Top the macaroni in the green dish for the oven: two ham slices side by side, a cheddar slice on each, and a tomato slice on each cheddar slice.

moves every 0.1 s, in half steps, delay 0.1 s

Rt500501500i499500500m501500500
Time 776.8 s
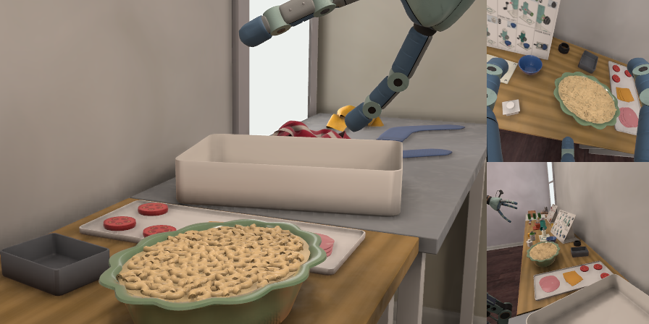C513 R513509393423550539552514584142t500418647i571541647m429541647e593419423

R502506512499504498500t500512500i490494500m510494500
R502516535499510494500
R505528561500514491500t500511499i491495499m509495499
R509536581499520489500t500507499i491495499m509495499
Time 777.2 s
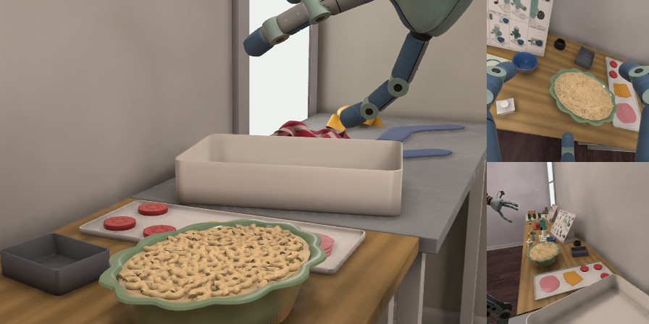C513 R514512398426552543556513582126t500429647i561535647m439535647e593419423

R511542589497524486500t500506500i490495500m510495500
R511544594497524486500t500505500i490494500m510494500
R509544595497524486500t500506500i489494500m511494500
R511544594497524486500t500507500i490494500m510494500
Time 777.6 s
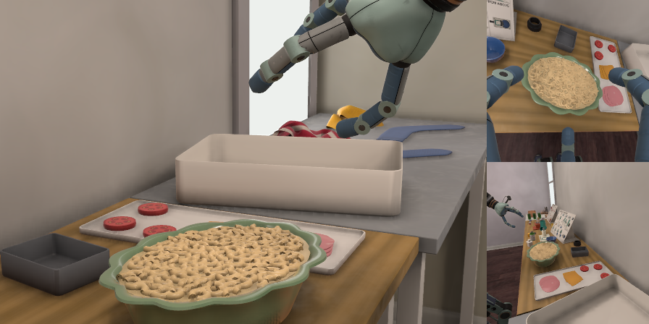C513 R516521418440560553570508571105t500436647i551530647m449530647e593419426

R510544592499524485500t500508500i490494500m510494500
R511544594499524485500t500508500i490494500m510494500
R508544593499524485500t500508500i490494500m510494500
R508544593498524488500t500509500i490494500m510494500
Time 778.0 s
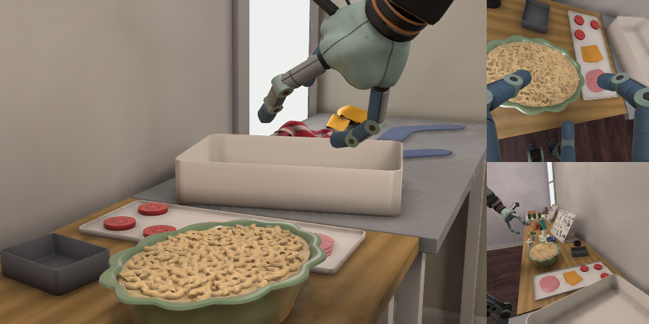C513 R518531438457566561582500557080t500446646i539523647m461523647e590420426

R509544595498524488500t500509500i490494500m510494500
R509544595499524485500t500512500i490494500m510494500
R508544593499524485500t500512500i496497500m506497500
R509544595499524485500t500512500i496497500m504497500
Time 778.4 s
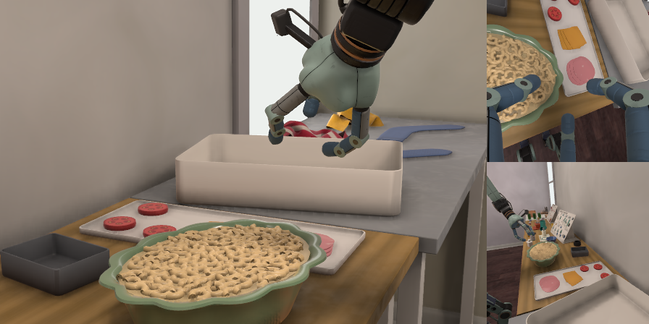C513 R520541459476571566591492542054t500458647i528516647m472516647e581422427

R508544593498524488500t500512500i496498500m503498500
R509546595498524488500t500502500i494497499m505497499
R507546596500522487500t500509497i484491494m515491494
R506544594499522485500t500504499i496498499m504498499
